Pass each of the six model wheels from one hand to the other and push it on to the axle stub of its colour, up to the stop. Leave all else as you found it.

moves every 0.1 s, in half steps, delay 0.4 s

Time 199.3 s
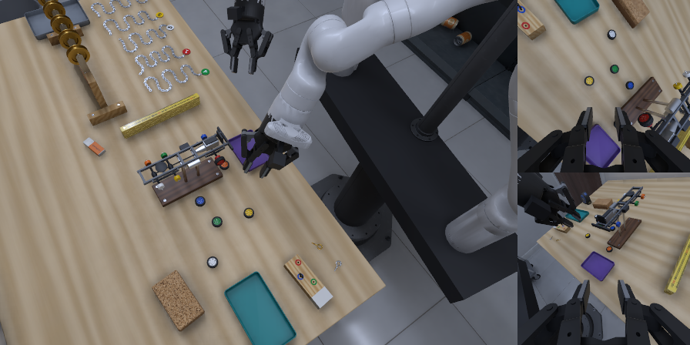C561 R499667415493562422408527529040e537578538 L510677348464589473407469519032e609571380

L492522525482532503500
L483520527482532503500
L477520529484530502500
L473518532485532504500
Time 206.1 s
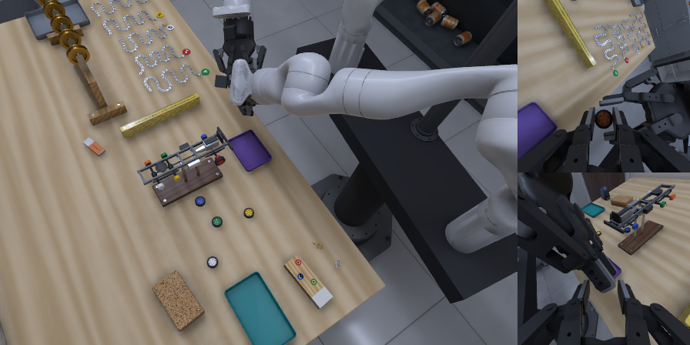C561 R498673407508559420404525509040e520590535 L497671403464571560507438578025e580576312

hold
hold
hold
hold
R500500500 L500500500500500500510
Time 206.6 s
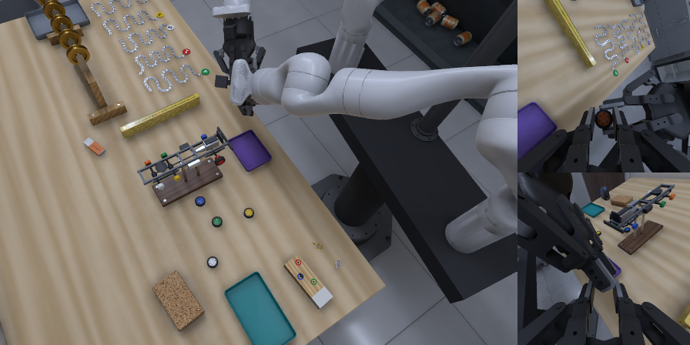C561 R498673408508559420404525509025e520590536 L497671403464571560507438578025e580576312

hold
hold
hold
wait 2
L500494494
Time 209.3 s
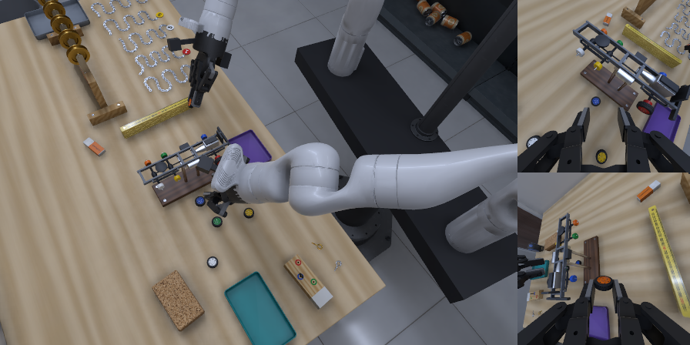C561 R469674393473572436462553576025e526564491 L484680337448579532534485593040e589576290

R470500467505524488500
R473500468505524488500
R473502470505524488500e520512414 L501498502
R477502467505524488500e517516417
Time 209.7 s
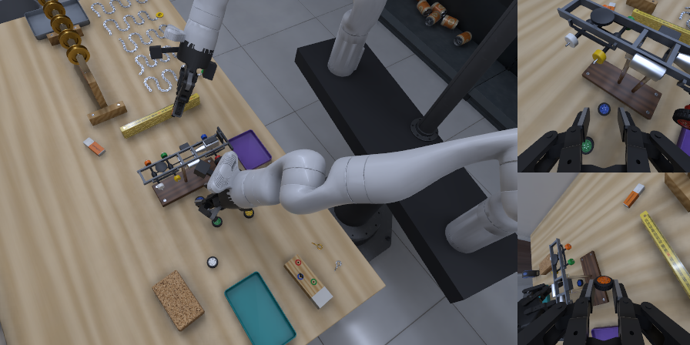C561 R459673383468578446488553584025e532561465 L479693339443578525539499592040e581580298

R477502467505526488500e514522422
R479504466505526488500e517526417
R480506466505526488500e513532418
R482506465505528486500
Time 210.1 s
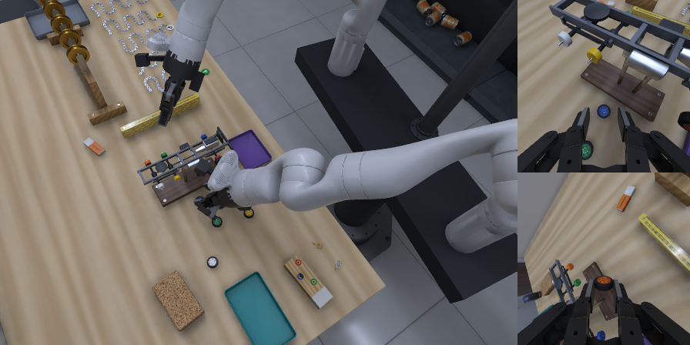C561 R453673376466582454509551585025e535564447 L479693339442577525540500592040e581580298

R482504465505528486500
R485508467504530484500
R487508468504530484500
R492510471504530484500
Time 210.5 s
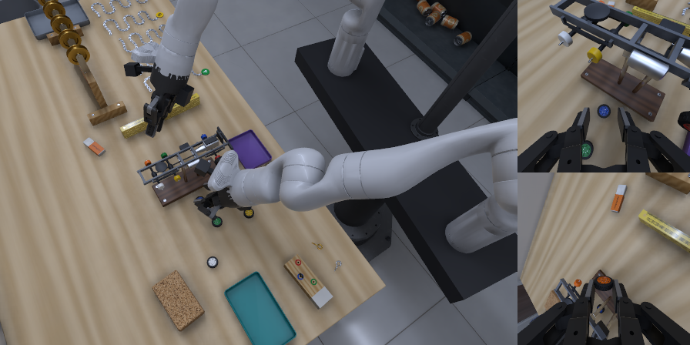C561 R448673369466587464531547583025e538571430 L479693339442577525540500592040e581579298

R495510472504532484500
R497514474504532484500
R499514480505532482500
R500514485504530484500
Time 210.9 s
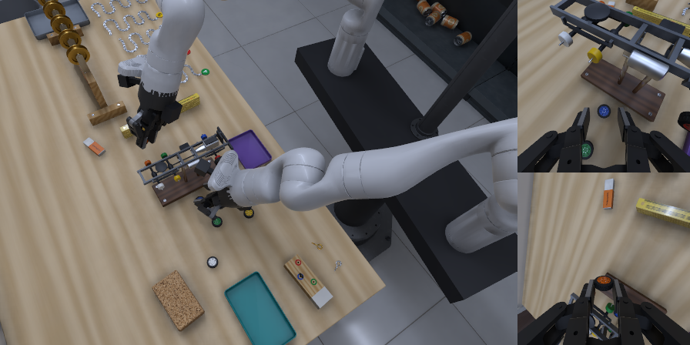C561 R445674362469591473552540576025e536578420 L479693339442577525539500592040e581579298

R502512491503522489500
R501508496500512494500
R500504500499506496500
hold
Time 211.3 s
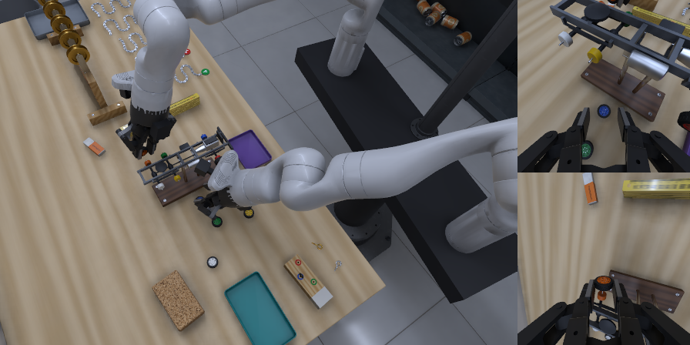C561 R445677357475595483573530561025e531591411 L479693339442577525539500592040e581579298

hold
hold
R503500495502496499500 L493528504
R504498493 L483552507
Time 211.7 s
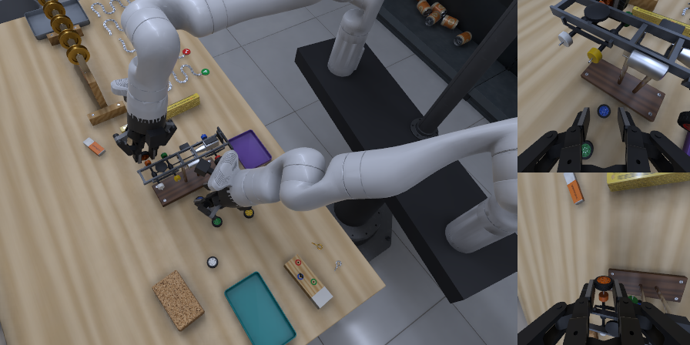C561 R445678356479597487582524552025e527596409 L479693339442577525539500592040e581579298

R504500493 L486554508499500498500
R504502493501498502500 L487528506500498500460
R506500492 L495514503
R506498492500500500500 L500510500500500500500
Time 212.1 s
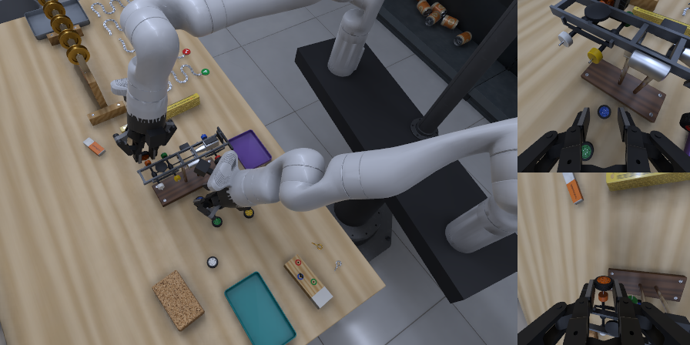C561 R446678355480597487581524554025e527597409 L478697340442578525540500592040e577583299

R506500492
hold
hold
hold
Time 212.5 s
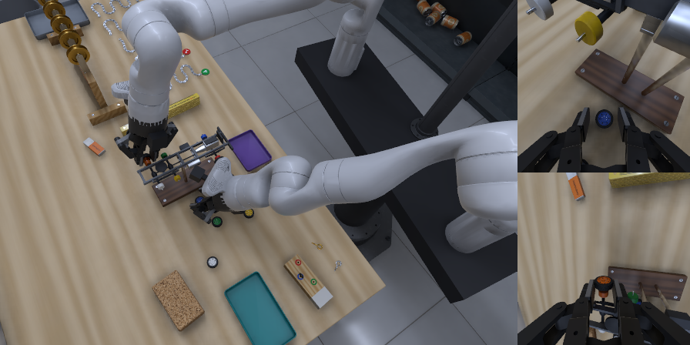C561 R446678354479597488580524554025e528597408 L476704341442578525539500592034e574586300

hold
R508500490
R510500483
R513500480
R515500477
R515500477
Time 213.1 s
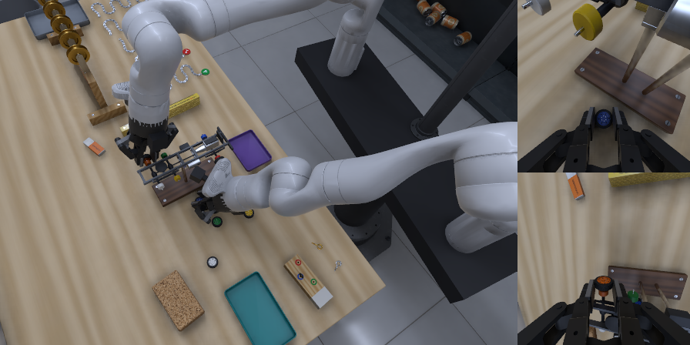C561 R446678354479597488581524554025e528598408 L475704341442578525539500592025e574586300

R512500482
R506500490
R501500502
R499500502
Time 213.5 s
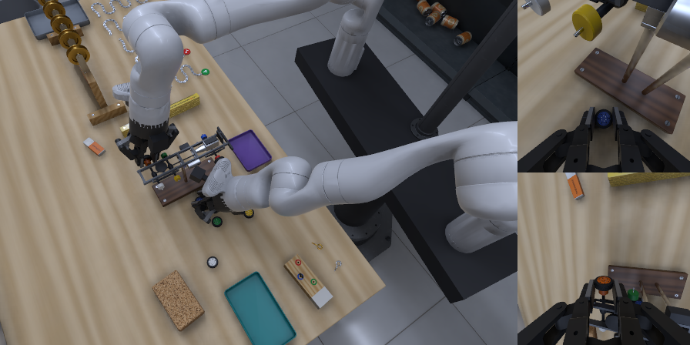C561 R447678353479597489581524554025e528599407 L475704341442578525539500592025e574586300

hold
L501500502
hold
hold
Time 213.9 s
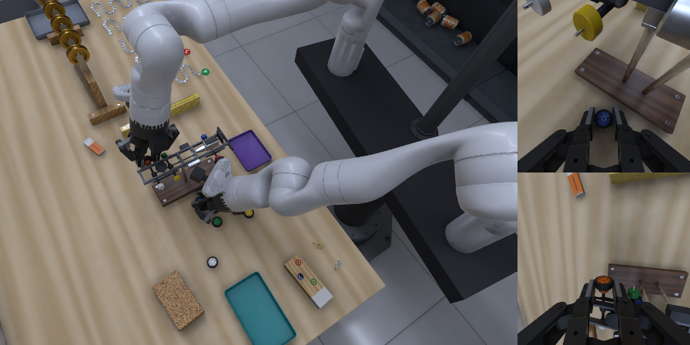C561 R447678352479597488581524554025e528598408 L475704340442578525539500592025e574586300

hold
R499500502500500500510
R499500502500500500507
hold
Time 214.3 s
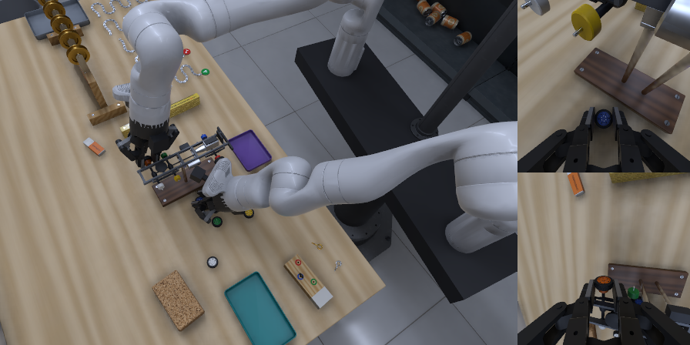C561 R447678352480597487580524554025e528598408 L476704341442578525539500592025e574586300

hold
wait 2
R502494499 L504492499
R502484506 L507478496
R501472512499492504508 L507474496
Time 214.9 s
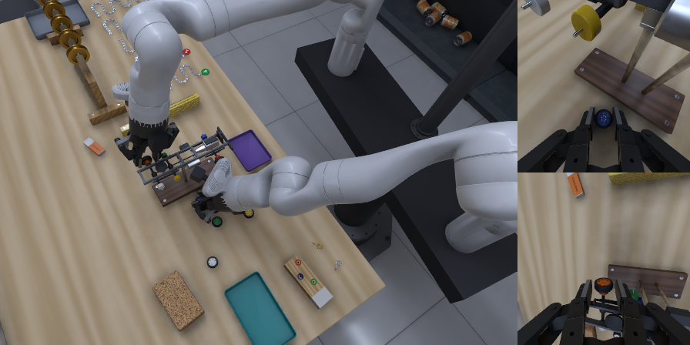C561 R447679353480597487581524554032e527598408 L476704341442578525539500592025e574586300

R502468516501480510500
R510466514502472516500
R518464514502468516500
R526460518500468516500
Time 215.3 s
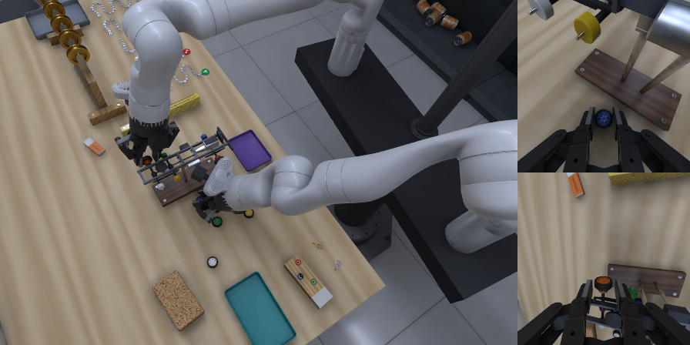C561 R447676354479597487580525555032e529595410 L477701340442577525539500592025e576583300

R531462523501470518500
R542466518500470516500 L500498500
R550468518502470516500
R555470520502470516500
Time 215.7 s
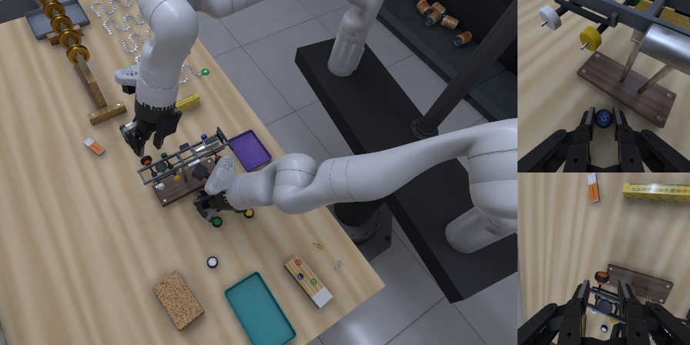C561 R450668357472594482563532571040e539581415 L477700340442578525539500592025e576583299

R565474518500468516500
R570482521500470516500 L503492495503502495500
R574488520500470516500 L510476485510506489500
R574494515502472516500 L517462471513508486500
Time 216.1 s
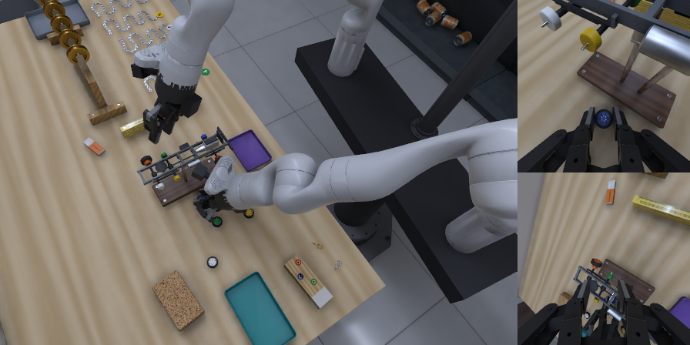C561 R459661362465590475540538584040e552567426 L477700340442578525539500592025e576583299

R566498515502476514500 L521460461516508483500e528516420
R561502512501478512500 L524458458518510483500e526520427
R563504512501478512500 L531458461520512480500
R571508510501476512500 L541460468519512478500
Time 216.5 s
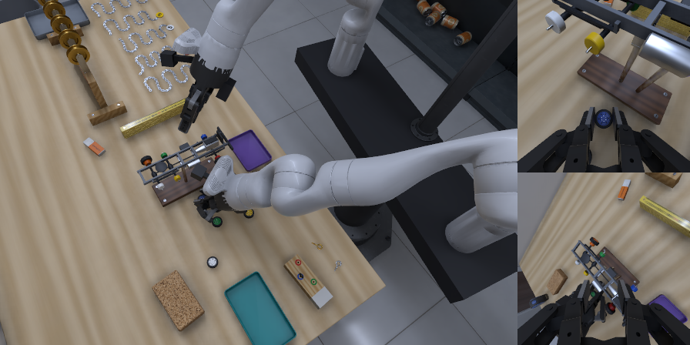C561 R473657365461586467516541590040e561558436 L478697339445579528541496591025e578584294

R574512513501474512500 L551460482521512478500
R582520513502472514500 L561462504523512477500
R584524511500470516500 L570470531522512475500
R581526509500470516500 L572480559520512476500
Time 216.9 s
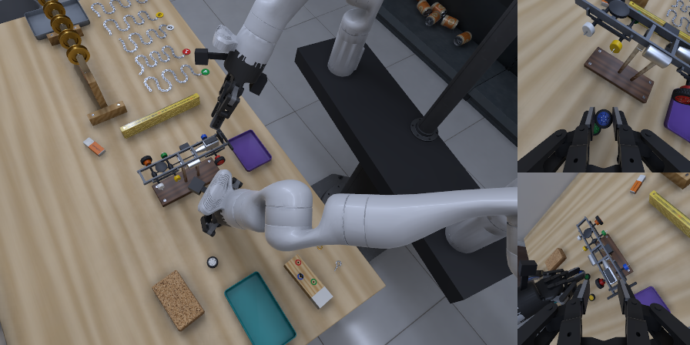C561 R490658369459582460492541591040e572551450 L485687329460581542545477586025e586588276

R577526508500470516500 L568486575519512478500
R570528506502470516500 L564492582520512480500
R557528503502470516500 L557494588520512480500
R545526498500468515500 L553496589520512480500
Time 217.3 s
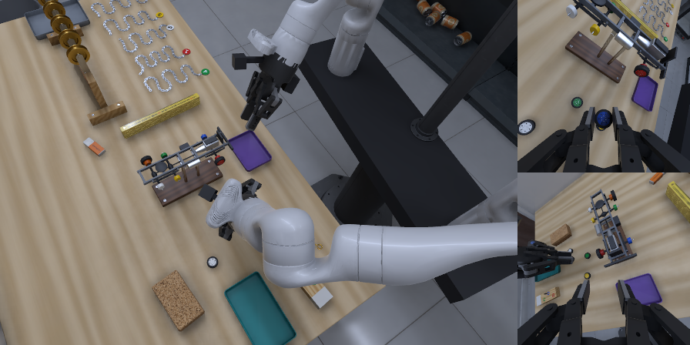C561 R508662372459577451468538587040e577549458 L499679333478579558546456577025e589589271

R531524498500472515500 L545496583518510481500
R517514495501478512500 L529496554514508484500
R509508495502484508500 L516494529511506487500
R500504500501492502500 L505498509
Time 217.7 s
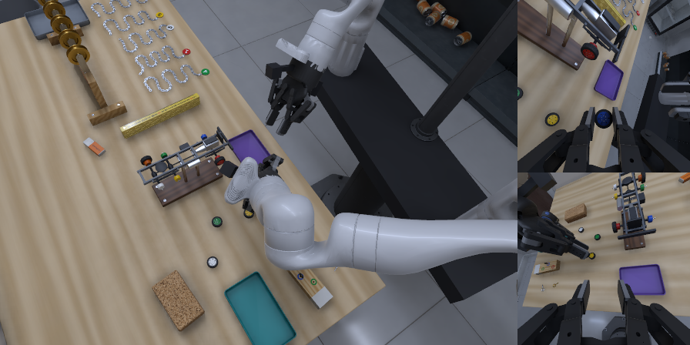C561 R521668372462573444446532578040e579548460 L511678348493573568545441567025e586591272

hold
hold
L499500498502500499500
hold
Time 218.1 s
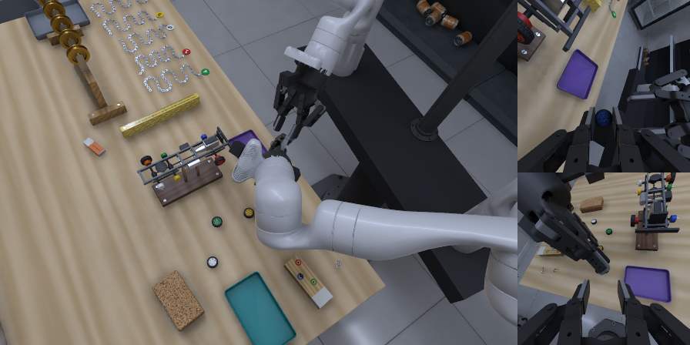C561 R526671372466570438430525567040e575549458 L518677362507564576540428557025e581596273

L499502498500500500500
R497506495
R490522478
R483534469
